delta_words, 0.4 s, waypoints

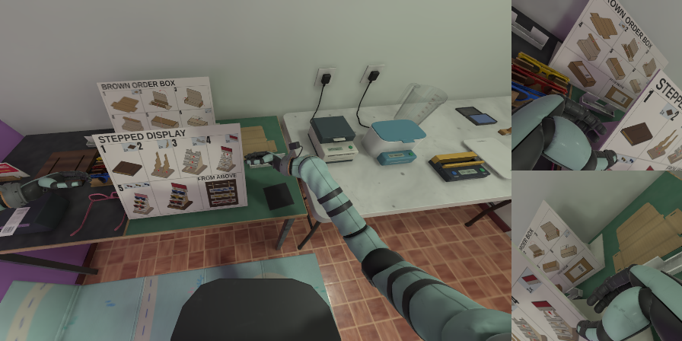R -24 450 372, -99 1 -13, -11 50 86, 20, tips 13 23 104, 18 56 106, 4 56 105. L -502 429 278, 99 13 9, 14 -46 -88, 21, tips 13 -23 104, 18 -56 106, 3 -56 105. Base. Head 0 45. Camera 1340, 0 81 59, 100 0 0

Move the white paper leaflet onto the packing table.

R left 19 down 1 near 2 open 2t500499500i500500500m500500500 L right 35 down 21 away 35 tipnear 1 ccw 2 tipright 7 open 2t500501500i500499500m500500500 B500500500
